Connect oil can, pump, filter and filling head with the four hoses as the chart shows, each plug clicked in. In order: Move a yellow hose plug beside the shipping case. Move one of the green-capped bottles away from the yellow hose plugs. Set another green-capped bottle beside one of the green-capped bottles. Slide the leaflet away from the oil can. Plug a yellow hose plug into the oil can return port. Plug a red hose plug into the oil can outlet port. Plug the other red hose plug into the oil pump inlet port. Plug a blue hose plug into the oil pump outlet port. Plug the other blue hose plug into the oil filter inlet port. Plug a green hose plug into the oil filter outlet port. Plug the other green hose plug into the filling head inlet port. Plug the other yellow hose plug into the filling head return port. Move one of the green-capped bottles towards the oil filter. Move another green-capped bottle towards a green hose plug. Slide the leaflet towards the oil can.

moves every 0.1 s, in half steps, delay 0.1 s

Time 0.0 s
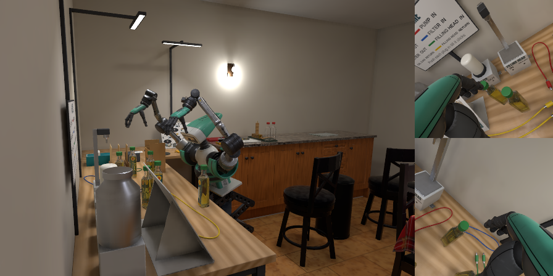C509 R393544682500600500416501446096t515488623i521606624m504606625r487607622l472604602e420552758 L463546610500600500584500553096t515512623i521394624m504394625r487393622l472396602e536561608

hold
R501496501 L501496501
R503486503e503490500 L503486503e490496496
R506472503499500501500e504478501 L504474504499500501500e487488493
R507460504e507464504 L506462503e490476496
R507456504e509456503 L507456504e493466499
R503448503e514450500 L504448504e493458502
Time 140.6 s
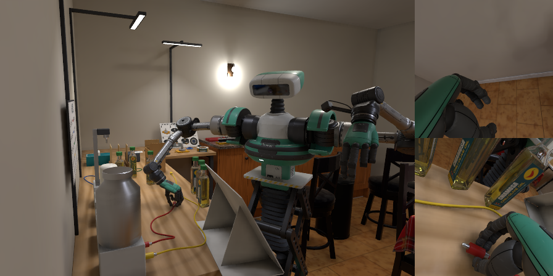C509 R462633580505600505600496498015t515530625i524561625m506560626r490540566l478539560e473541632 L597548425500600500556500583032t515477624i524430625m506430625r490460566l478460560e679534481

Rt500506498i500498499m500498499l501500499
Rt501513496i499495498m500495497r500501498l501500498
Rt502521493i498493497m500493496r500500497l501500497
Rt502521492i498491496m500491495r500500497
R500496500t502521493i498489497r500500497l501500497
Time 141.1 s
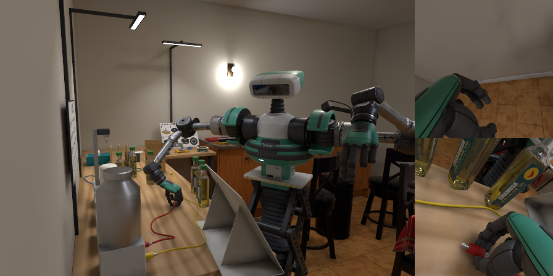C509 R462633580505600505600495498011t515533624i524560625m506559625r490540564l479539557e473541632 L597548425500600500556500583032t515477624i524430625m506430625r490460566l478460560e679534481

R500490500i498489496m499490495r500500497
R500476500t501513496i499492497m499493497r500500497l500500498
R500462500r500500497l500500498
R500450500l500500498
R500444500t501515495r500501497l500501498
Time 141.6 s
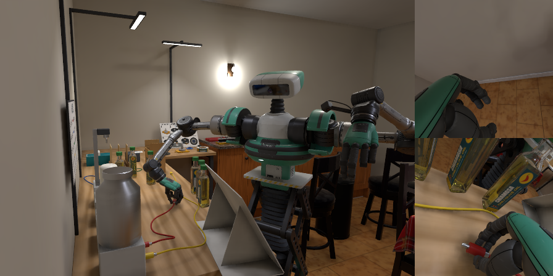C509 R462627580505600505600496498011t515533624i524560625m506559625r491540560l479539554e475539635 L597548425500600500556500583032t515477624i524430625m506430625r490460566l478460560e679534481

R500442500
R500442500
R500454500t502516495i498491497m500492497r499501499l500501498
R500476500r499501499
hold
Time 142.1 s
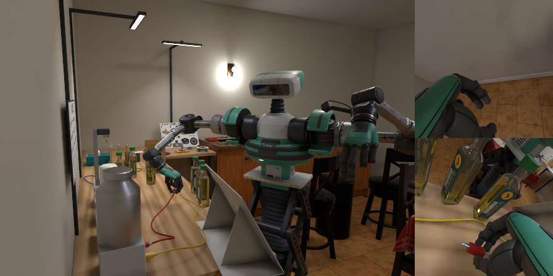C509 R462614580504600505600496498011t515533624i524560625m506559625r490541557l479541552e477537639 L597548425500600500556500583032t515477624i524430625m506430625r490460566l478460560e679534481

Rt502517495i498490497r500501499l500501499
Rr500501499
R501500499500496500500t502518494m500491496
R504498490500484500500r500501499
R508496480499470499500
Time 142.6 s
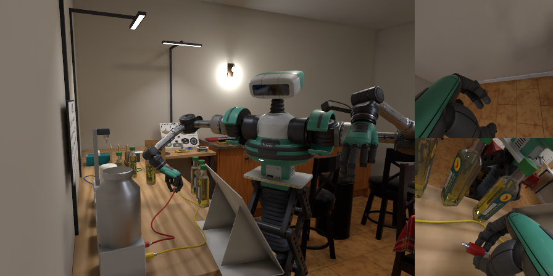C509 R462614579504600505600495502011t515533624i524560625m507559625r490542556l478542551e476537637 L597548425500600500556500583032t515477624i524430625m506430625r490460566l478460560e679534481

R511496474497462500500
R511496474497460500500
R512496476499460501500
R511496477499462501500
R509496476497462500500
